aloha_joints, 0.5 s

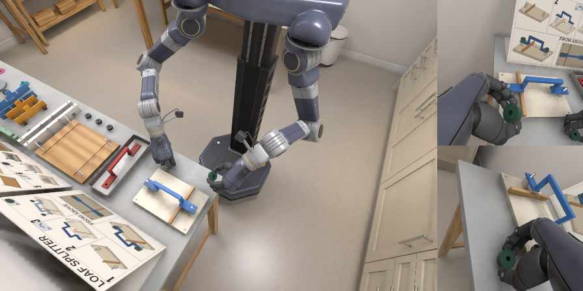R joints 59 45 -93 98 52 -58 -14, 460 -111 19, 0 -1 -100, 64 76 0, 24, tips 15 26 124, 24 65 125, 6 65 125, -10 40 65, -22 39 59. L joints 67 27 -71 112 46 -70 49, 478 112 142, 3 -74 -67, -97 -19 17, 22, tips 15 -29 124, 23 -65 125, 5 -66 125, -10 -43 56, -22 -42 51. Torso joints 626. Base. Camera 763 292 847, -48 -27 -84, -50 87 1
[1.167, 0.467, -1.243, 1.951, 0.811, -1.227, 0.857, 0.23, 0.015, -0.029, 0.124, 0.023, -0.065, 0.125, 0.005, -0.066, 0.125, -0.010, -0.043, 0.056, -0.022, -0.042, 0.051, 1.036, 0.778, -1.621, 1.713, 0.915, -1.007, -0.239, 0.25, 0.015, 0.026, 0.124, 0.024, 0.065, 0.125, 0.006, 0.065, 0.125, -0.010, 0.040, 0.065, -0.022, 0.039, 0.059, 0.626, 0.000, 0.000, 0.000]

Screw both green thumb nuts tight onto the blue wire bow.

[1.166, 0.468, -1.242, 1.951, 0.811, -1.228, 0.858, 0.08, 0.016, -0.054, 0.115, 0.021, -0.052, 0.121, 0.005, -0.054, 0.120, -0.011, -0.043, 0.056, -0.022, -0.042, 0.050, 1.014, 0.835, -1.577, 1.767, 0.950, -1.062, -0.187, 0.09, 0.017, 0.046, 0.119, 0.022, 0.053, 0.122, 0.005, 0.057, 0.122, -0.010, 0.040, 0.059, -0.021, 0.040, 0.054, 0.625, 0.000, 0.000, 0.000]
